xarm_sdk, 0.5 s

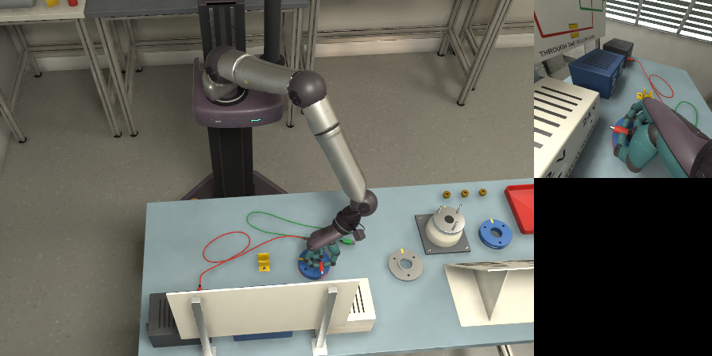R 601 248 41, 43 -2 -90, -4 -100 0, 2, tips 18 34 106, 19 57 107, 6 45 64, -10 42 57, -22 42 52. Base. Camera 1313 33 1471, -59 5 -81, 7 100 1
arm.set_servo_cartesian([601.4, 247.7, 41.4, 179.9, -25.7, -2.3])
arm.set_gripper_position(16)
arm.move_thumb(17.9, 34.0, 106.1)
arm.move_index(18.9, 57.0, 107.2)
arm.move_middle(6.4, 44.6, 64.0)
arm.move_ring(-9.9, 42.4, 57.2)
arm.move_little(-21.7, 41.6, 51.8)
base.move(0.0, 0.0, 0.0)

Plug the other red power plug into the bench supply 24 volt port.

arm.set_servo_cartesian([612.3, 246.6, 35.1, 180.0, -25.9, -2.2])
arm.set_gripper_position(0)
arm.move_thumb(19.0, 36.2, 104.9)
arm.move_index(19.0, 54.7, 106.0)
arm.move_middle(6.4, 44.6, 63.7)
arm.move_ring(-9.8, 43.0, 57.4)
arm.move_little(-21.7, 41.8, 52.2)
